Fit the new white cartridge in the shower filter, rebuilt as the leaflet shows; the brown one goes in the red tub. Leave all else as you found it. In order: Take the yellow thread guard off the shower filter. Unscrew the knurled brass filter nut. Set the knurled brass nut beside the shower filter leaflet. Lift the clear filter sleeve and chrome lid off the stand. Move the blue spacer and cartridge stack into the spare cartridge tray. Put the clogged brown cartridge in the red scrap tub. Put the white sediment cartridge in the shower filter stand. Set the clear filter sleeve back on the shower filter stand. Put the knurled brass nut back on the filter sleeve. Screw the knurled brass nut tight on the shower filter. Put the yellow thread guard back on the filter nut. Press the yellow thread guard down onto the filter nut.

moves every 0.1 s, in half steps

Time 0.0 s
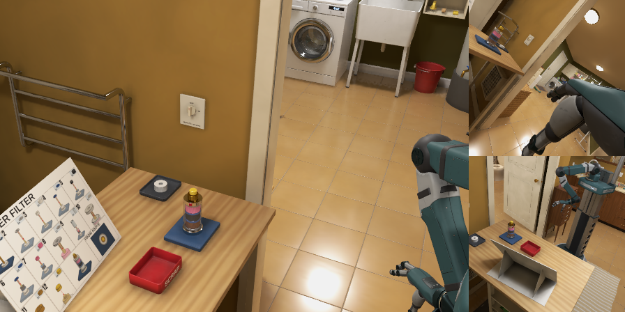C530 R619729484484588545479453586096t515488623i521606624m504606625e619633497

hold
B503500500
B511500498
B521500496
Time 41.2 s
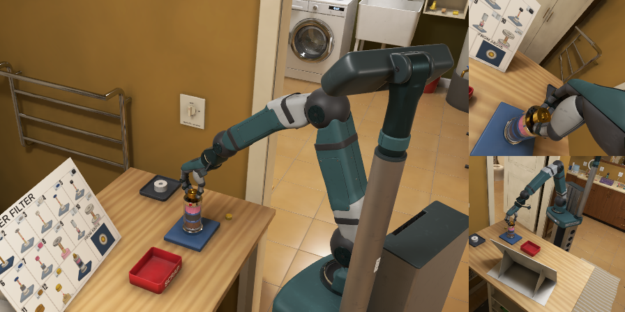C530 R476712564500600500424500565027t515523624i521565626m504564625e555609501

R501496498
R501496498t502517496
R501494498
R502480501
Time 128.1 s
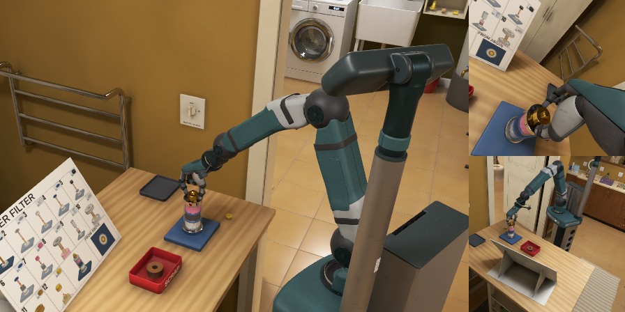C530 R476714564500600500424500565021t508522624i523572625m506544566e555610502

Rt487510500i511491500m500500502
Rt498511500i503490499
Rt508514500i495488498
Rt512514499i492486496m500500501
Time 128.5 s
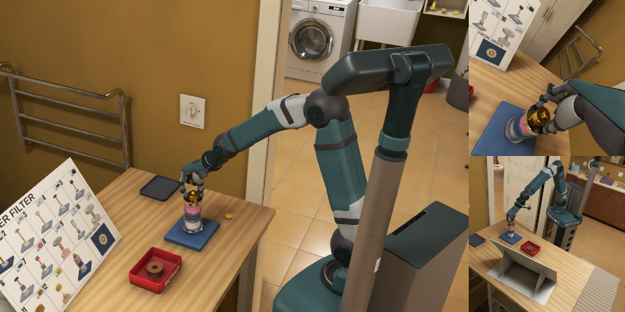C530 R476714564500600500424500565005t498533625i533561624m506544568e555610502

Rt512508500i493490497
R498500499t512508499i493491497
Rt513507499i493491497
Rt514508498i492491496
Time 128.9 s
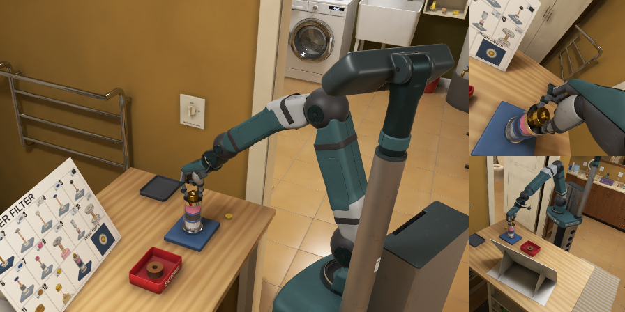C530 R476714564500600500424500565007t500531625i530562625m506544569e555610502

Rt515510497i492491496
Rt515511497i491491496m500500501
Rt515513496i492490496
Rt514514496i493488496
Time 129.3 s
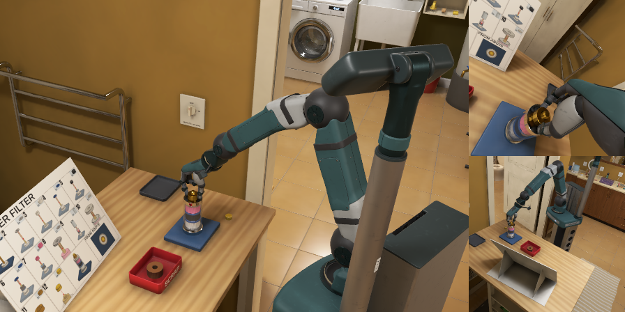C530 R476714564500600500424500565015t508526625i520567625m506544569e555610502

Rt512516495i496487496
Rt506500499i497502500
Rt504497499i499505500
Rt502496500i499506500
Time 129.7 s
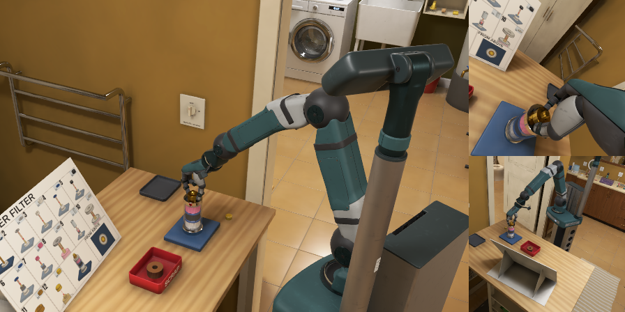C530 R476714564500600500424500565019t515523624i514570625m506544570e555610502

Rt496498500i505504500
Rt487501500i513499500
Rt481507500i518493500
Rt483509500i516491500
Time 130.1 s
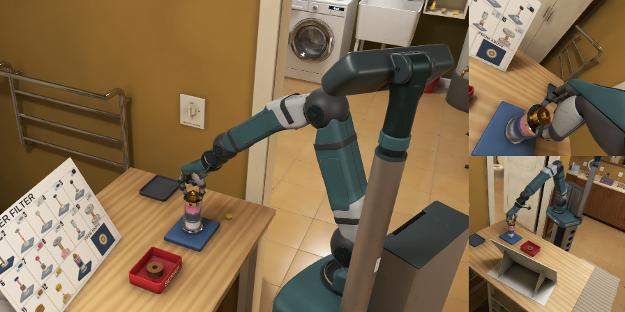C530 R476714564500600500424500565020t505523624i526571625m506544570e555610502

Rt492511500i507490499
Rt504513499i498488498
Rt511515499i492486497
Rt514509500
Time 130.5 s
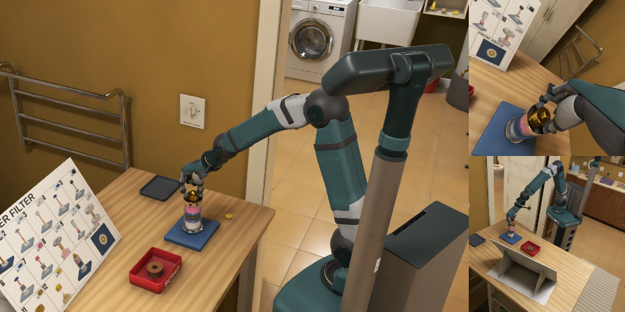C530 R476714564500600500424500565004t498533624i532560624m506544570e555610502

Ri493491497
Rt513508499
Rt513509498i492492496
Rt514510497i492492496
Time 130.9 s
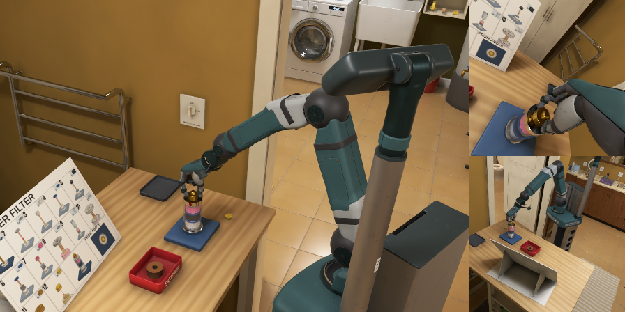C530 R476714564500600500424500565008t501530625i529562625m506544570e555610502

Rt515511497i491492496
Rt515512496i492490496
Rt515514496i493489496
Ri495488497
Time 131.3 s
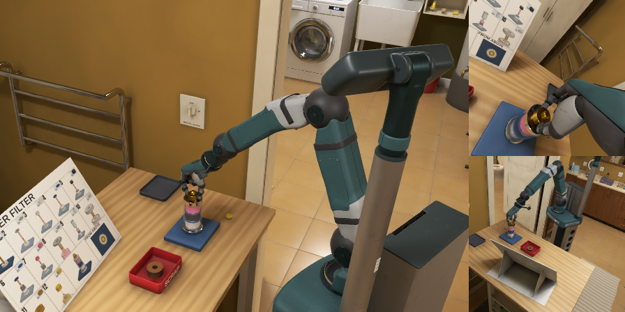C530 R476714564500600500424500565015t510525625i519567625m506544570e555610502

Rt507500500i496502500
Rt505498499i497504500
Rt503496500i498506500
Rt499497500i502504500
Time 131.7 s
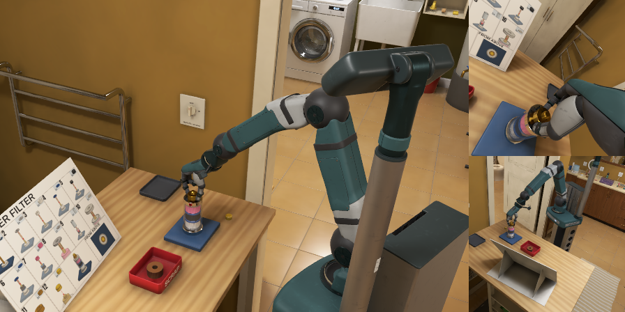C530 R476714564500600500424500565020t516523624i514571625m506544570e555610502

R502500501t490499500i510501500
Rt483504500i517495500
Rt481509500i518491500
Rt488510500i510491500
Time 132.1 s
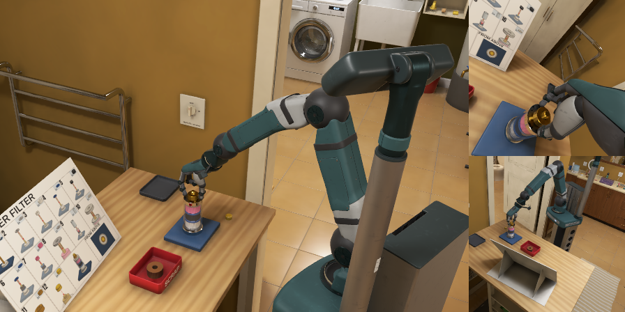C530 R476714564500600500424500565018t501524625i530569625m506544570e555610502

Rt499512500i501489499
Rt508514499i493487497
Rt512514499i492486496
Rt513508500i494491497
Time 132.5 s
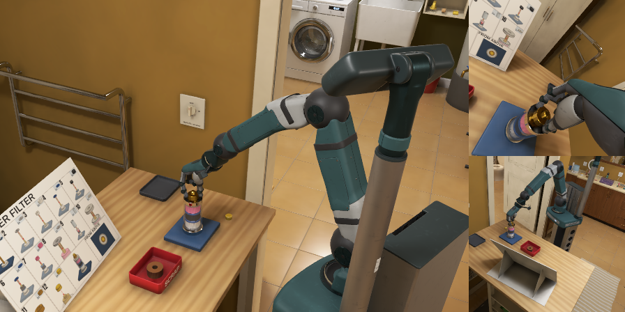C530 R476714564500600500424500565004t498533625i532561625m506544570e555610502

Rt513507499i493491496
Rt513508498i492492496
Rt514509498i492492496
Rt515510497i492491496
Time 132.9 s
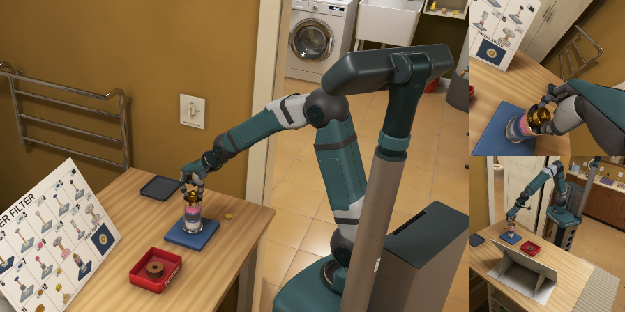C530 R476714564500600500424500565009t502530624i527563625m506544570e555610502

Rt516511496i492491496
Rt516512496i492490496
Rt515513496i493488496
R502498501500500500500i496488497
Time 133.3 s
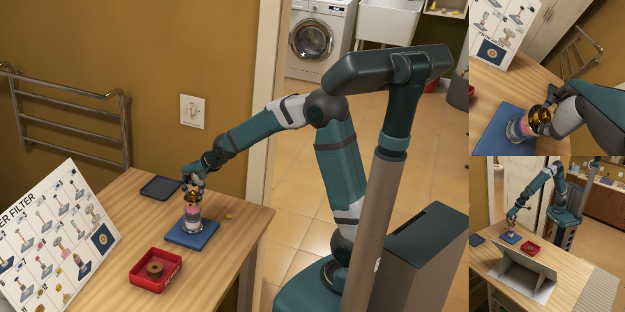C530 R476714564500600500424500565015t508526624i518567625m506544570e554610502

Rt509511498i498491498
Rt508502500i499499500
R503498503t508495500i498506500
hold
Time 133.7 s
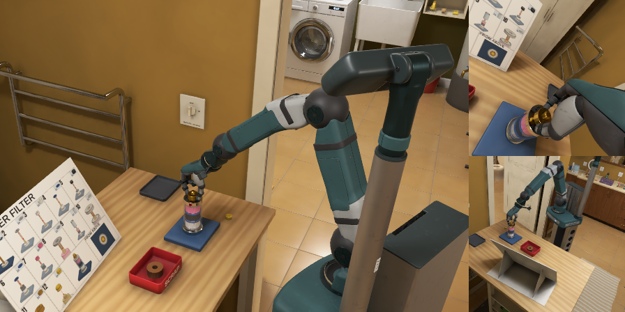C530 R476714564500600500424500565018t514524624i516569625m506544570e554610502

Rt503497500
Rt499498500i500502500
Ri501501500
Rt501500500i500499500
Rt499500500i500500501m500500502
Rm500500505
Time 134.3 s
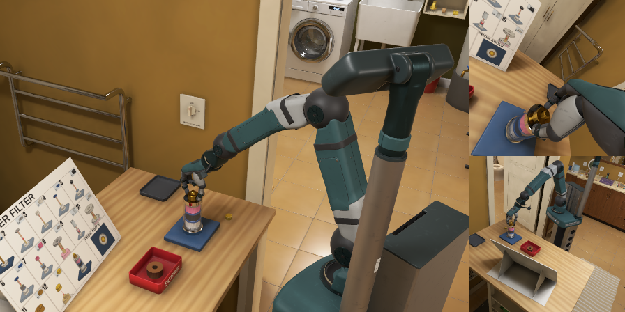C530 R476714564500600500424500565023t517520624i515573625m506544570e555610502

Rm500500502
R500490500t499495500i500504500m500500502
R502468501m500500501
R513460510500502500500
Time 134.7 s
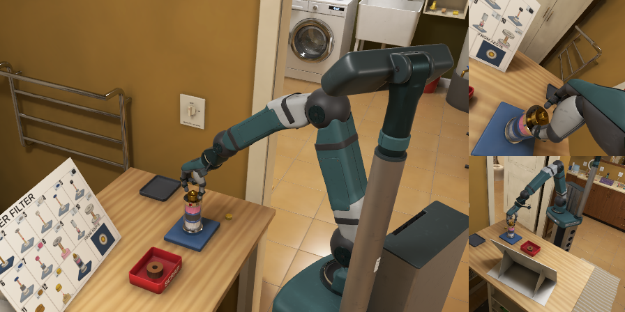C530 R476712564500600500424500565026t515518624i515576626m506544573e556609501

R545484533500512500500
R568516555500518500500
R579540562500520500500
R579556562500520500500
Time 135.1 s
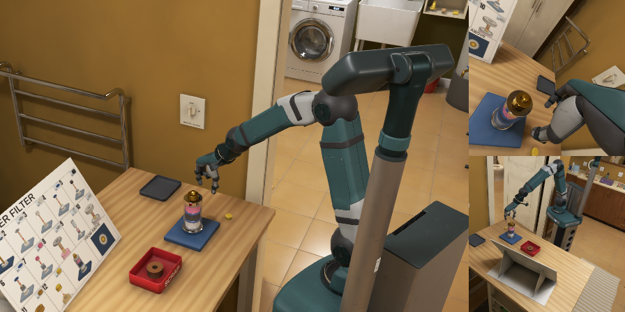C530 R488713573500600500432500573030t515516624i515578626m506544574e559608502

R574568558500520500500
R566578555500518500500
R558588545501514498500
R543588532503510499500
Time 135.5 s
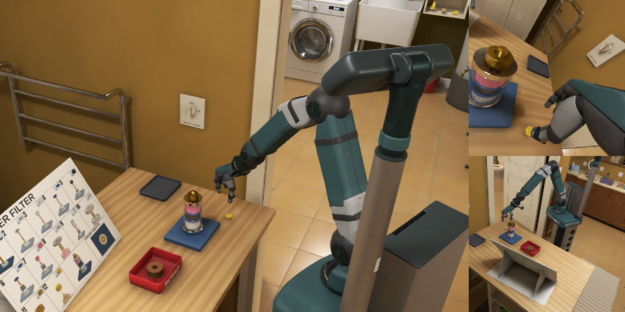C530 R501729584500600499442501581030t515515624i515578626m506544574e557613513

R527574519502506501500
R513552510
R507524505
R504506501500500500500
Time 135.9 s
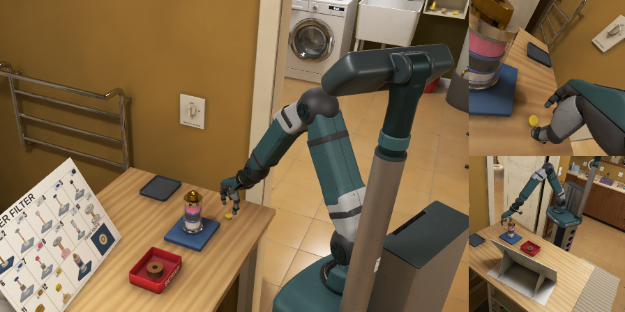C530 R505740586500600500444500583030t515515624i515578626m506544574e553617520

hold
R500500500
R500508500t501503500i501497499
R500524500t501508500i501493499m500500499
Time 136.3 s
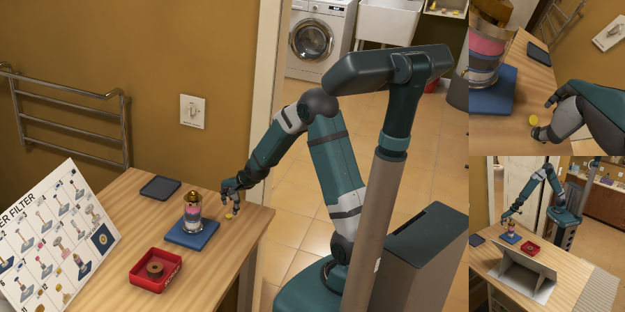C530 R505741586500600500444500583030t515516624i515577626m506544574e553618520

R499538502t500503500i500497500m500500501
R497540501t500506499i500494499m500500499
R498534499t500498500i500502500m500500501
R500518500i500502500
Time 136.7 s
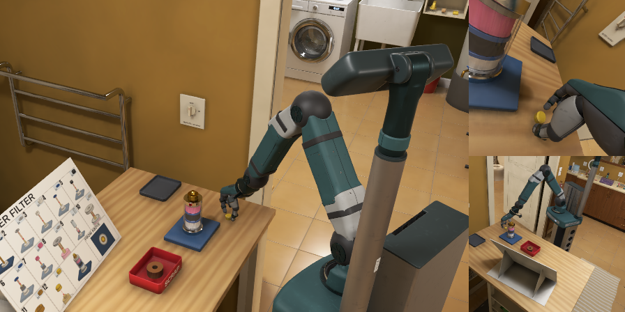C530 R505749586500600500444500583021t515522624i515571625m506544574e550622525

hold
hold
Rt500503500i500497500
Rt500512500i500489500
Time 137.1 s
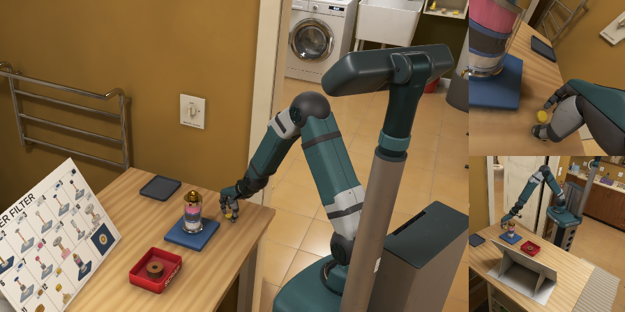C530 R505749587500600500444500583023t515520624i515573625m506544574e550622525

Ri500489500
Rt500510500i500489500
Rt500503499i500497499m500500499
Rt500508498i501492498m500500497
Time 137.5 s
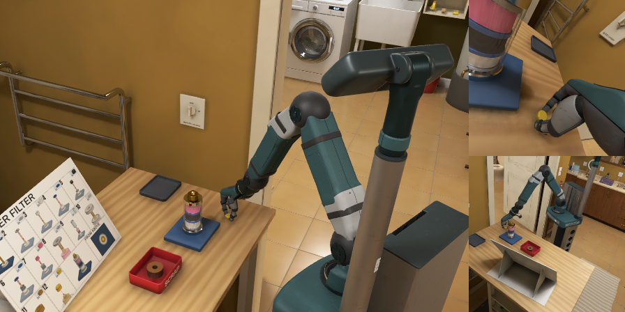C530 R505749587500600500444500583010t515529624i515564625m506544574e550622525

Rt501514496i502487496
Rt501514496i502487496m500500497
Rt501515496i502486496m500500497
Rm500500497
Rm500500497
Ri502485495m500500497
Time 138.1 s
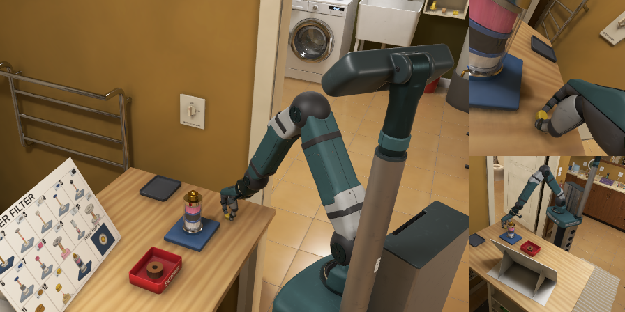C530 R505749587500600500444500583008t515531624i515563625m507544568e550622525

hold
Rm500500497
R500484500
R498460499m500500497
R493432495500498500500
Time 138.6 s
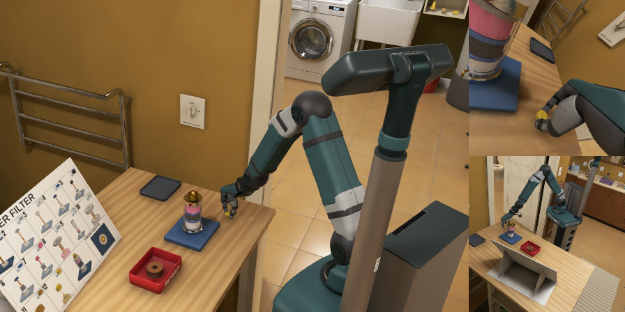C530 R504745587500600500444500583008t515531624i515563625m507544565e551620523

R489412489500496500500
R480402481500494500500m500501498
R467404474500492500500
R455410467498488499500
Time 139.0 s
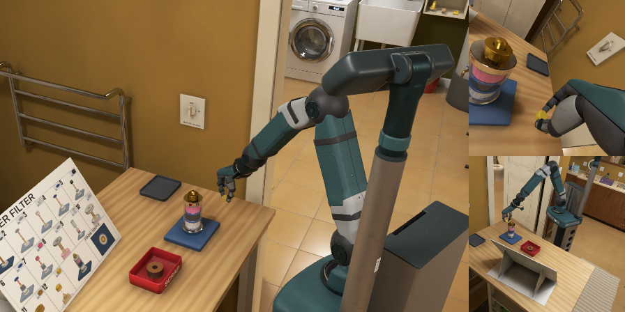C530 R500726583500600501441499581008t515531624i515563625m507545563e558612511

R447418460498486499500
R441426455500484500500
R436432449500482500500
R431440447500482500500
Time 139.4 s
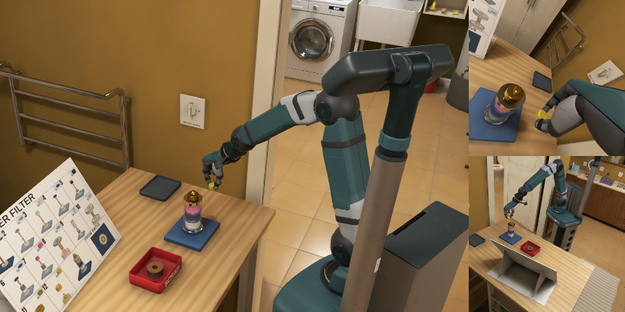C530 R489709574500600501432500573008t515531624i515563625m507545562e561608501

R430450444498482499500
R441476453500486500500
R461508469500490500500
R479516483
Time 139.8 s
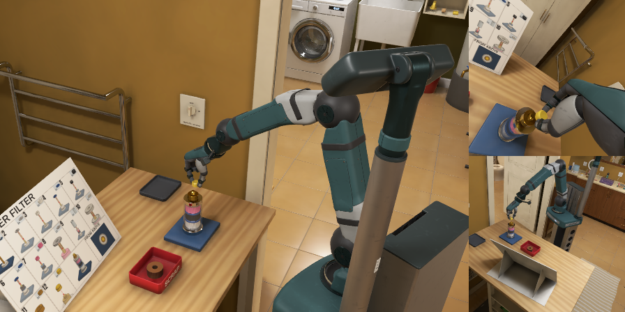C530 R477704565501600500424500565008t515531624i515563625m507545562e559608499

R490508492
R497502497499500502500
hold
hold
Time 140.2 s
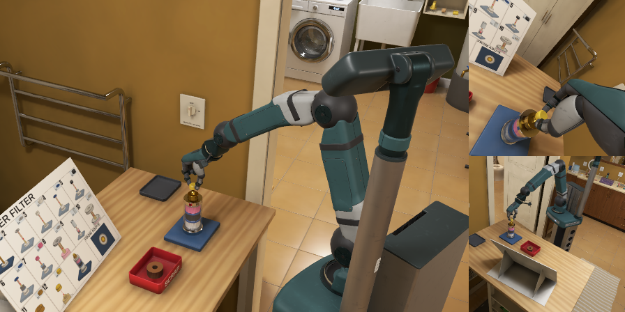C530 R476705564500600500424500565008t515531624i515563625m507545562e558608499

R501508498
R501516498
R500520500
R500520500
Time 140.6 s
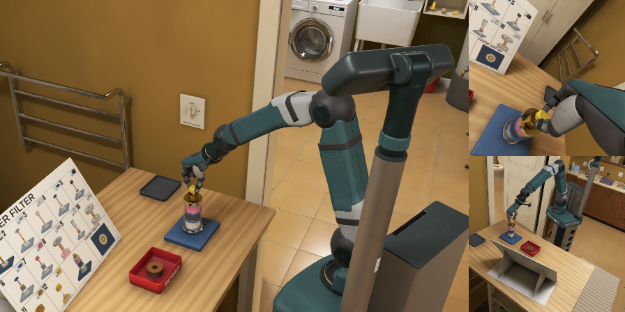C530 R476708564500600500424500565008t515531624i515563625m507545562e557608500

R500512500
hold
hold
Rt501509498i502491498
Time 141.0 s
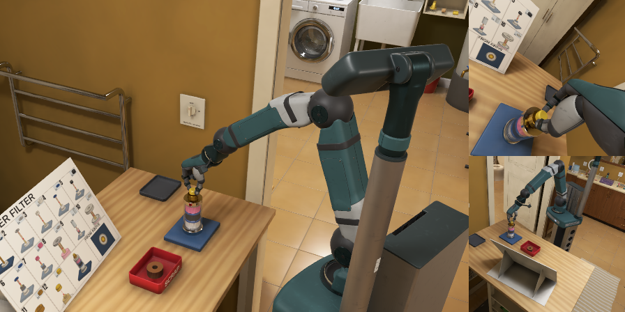C530 R476710564500600500424500565008t515531624i515563625m507545562e556609500

Rt500502500i500499500
Rt500498500i500502500
Rt500496500i500504500
Rt500493500i500507500m500500502
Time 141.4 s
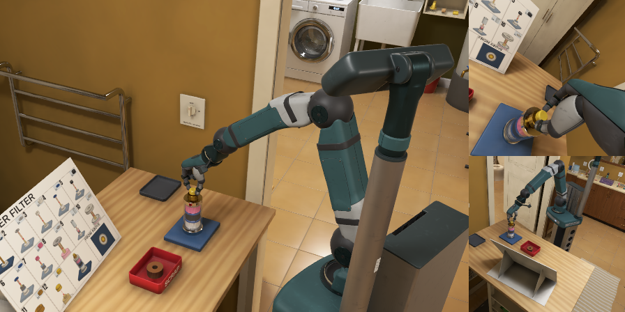C530 R476710564500600500424500565013t515528624i515566625m507545562e556609500

Rt500493500i500507500m500499506
Rt500495500i500504500
Rt500498500m500500506
R500494500m499500506
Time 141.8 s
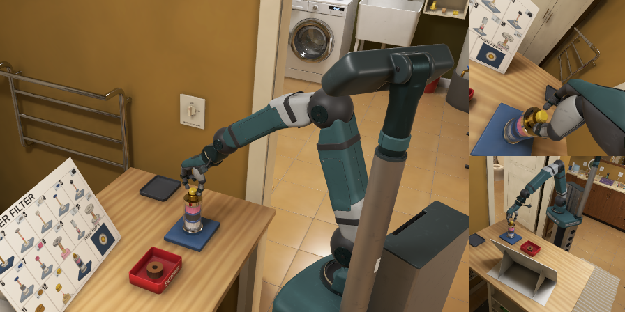C530 R476710564500600500424500565021t515522624i515571625m507544569e556609500

R500478500m499500505
R493470506m500500502
R480476518m500500502
R473494526
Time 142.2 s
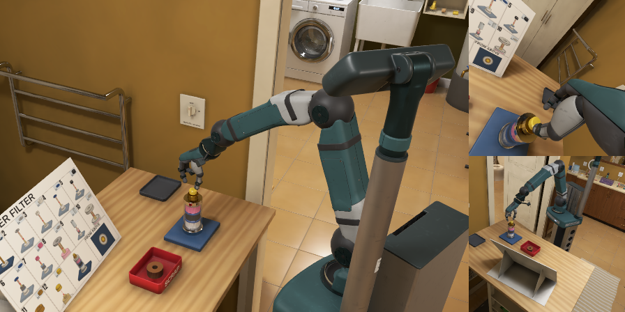C530 R473705566500600500424500565021t515522625i515571625m506544573e557608500

R477510521
R487520512
R494518504
R500516500
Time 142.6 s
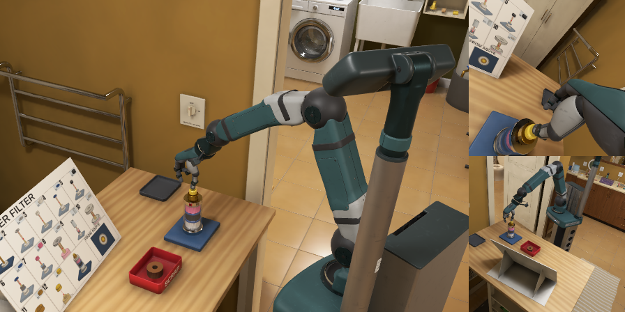C530 R470706568500600500424500565022t515521624i515571625m506544574e553610503

hold
Rt501502500
hold
Rt501503500
R499506502t501492500i500510500
R499484502t502477500i500522500
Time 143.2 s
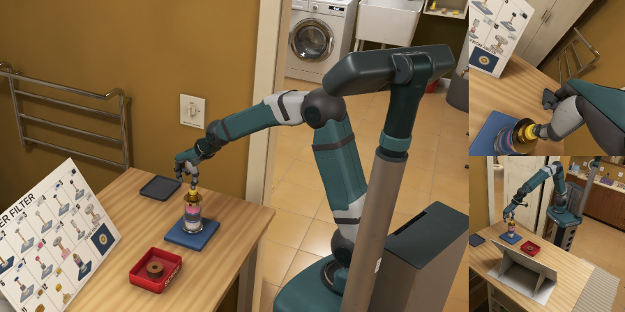C530 R470707568501600499424501565023t514521624i515573625m506544574e553611503

R506456496t502472499i500521500
R521426485t500482499
R540420469t499495499
R560440453500500500500t499502500
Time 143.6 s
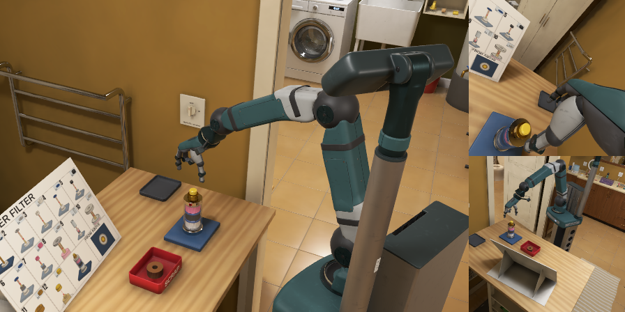C530 R475694565500600500424500565058t516496624i515594626m506544574e561607497

R573460441
R580470435
R576474440t500501500
R559480455
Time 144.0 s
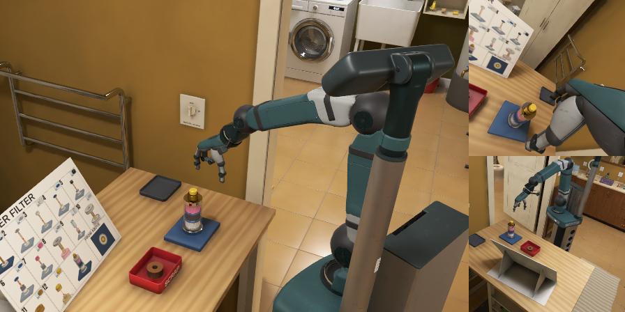C530 R490687552499600501424499565056t515499624i515594625m506544574e577603482

R538488470
R519496486
hold
hold
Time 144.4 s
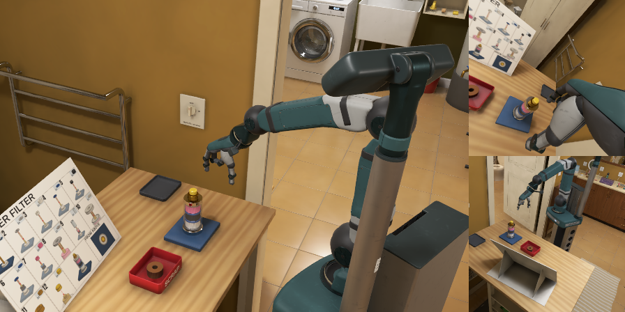C530 R495685548500600501424500565055t515499624i515594625m506544574e583603478

hold
hold
hold
hold
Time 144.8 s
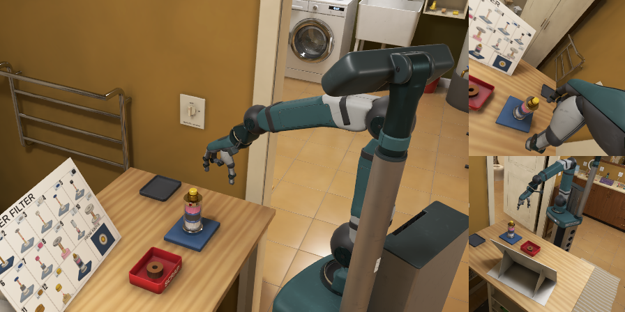C530 R495685548500600500424500565055t515499624i515594625m506544574e583603478

hold
hold
hold
hold
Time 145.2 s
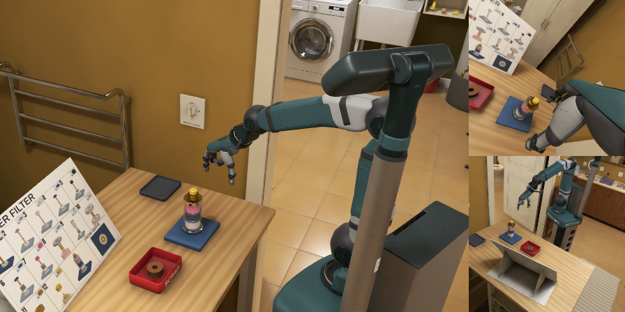C530 R495685548500600500424500565055t515499624i515594625m506544574e583603478

done
